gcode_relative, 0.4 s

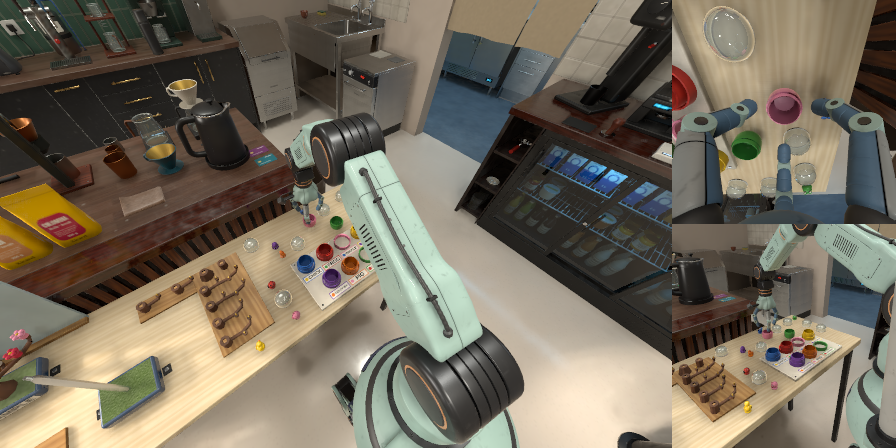R 599 -68 71, 0 -1 -100, 87 -49 1, 70, tips 0 -43 147, 38 21 147, -37 22 147. Base. Camera 35 169 754, 52 -34 -78, -54 -84 0

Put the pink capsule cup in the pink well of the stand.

G91 G1 X0.3 Y0.2 Z-29.9 A0.0 B0.0 C0.0 S56.1
M100 (thumb) 0.0 6.1 -0.5
M100 (index) -4.3 -1.7 -0.3
M100 (middle) 4.3 -2.7 -0.2
